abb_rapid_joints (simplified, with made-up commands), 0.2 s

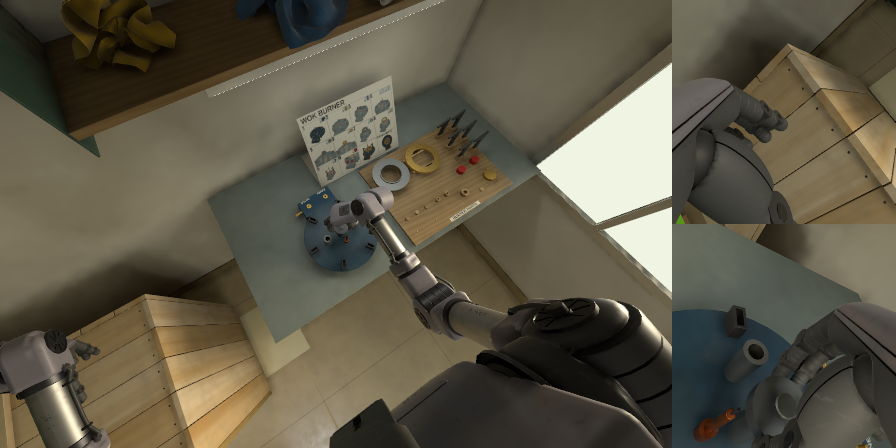R joints 6 4 90 36 -76 -63, 461 -206 111, 3 -1 -100, 50 87 0, 44, tips 15 15 124, 23 74 126, 5 75 125, -12 42 56, -28 39 51. L joints 12 37 99 23 -105 0, 410 524 292, -54 21 -81, -84 -13 52, 96, tips 15 12 123, 26 -105 124, 5 -106 125, -16 -106 122, -40 -102 103. Torso joints 786. Base. Camera 208 -29 943, 31 -19 -93, -53 -85 0
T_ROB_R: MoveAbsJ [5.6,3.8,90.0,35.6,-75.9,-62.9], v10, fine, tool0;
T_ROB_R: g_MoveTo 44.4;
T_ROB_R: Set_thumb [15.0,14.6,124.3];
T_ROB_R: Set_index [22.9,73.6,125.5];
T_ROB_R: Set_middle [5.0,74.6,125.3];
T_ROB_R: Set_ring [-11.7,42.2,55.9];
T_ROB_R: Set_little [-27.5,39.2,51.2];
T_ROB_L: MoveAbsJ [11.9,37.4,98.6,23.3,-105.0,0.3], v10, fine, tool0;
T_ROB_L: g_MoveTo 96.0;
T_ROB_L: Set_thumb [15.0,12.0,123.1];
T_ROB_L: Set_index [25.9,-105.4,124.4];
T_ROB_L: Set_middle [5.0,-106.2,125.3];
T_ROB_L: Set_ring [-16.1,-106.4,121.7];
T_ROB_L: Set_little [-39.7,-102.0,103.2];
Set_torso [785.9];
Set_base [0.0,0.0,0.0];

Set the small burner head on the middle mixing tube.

T_ROB_R: MoveAbsJ [5.6,3.8,89.2,35.7,-75.3,-63.4], v20, fine, tool0;
T_ROB_R: g_MoveTo 29.9;
T_ROB_R: Set_thumb [17.0,38.4,120.2];
T_ROB_R: Set_index [21.9,60.7,122.6];
T_ROB_R: Set_middle [5.0,63.8,122.2];
T_ROB_R: Set_ring [-11.6,42.2,55.8];
T_ROB_R: Set_little [-27.2,38.9,52.0];
Set_base [0.0,-0.1,0.0];
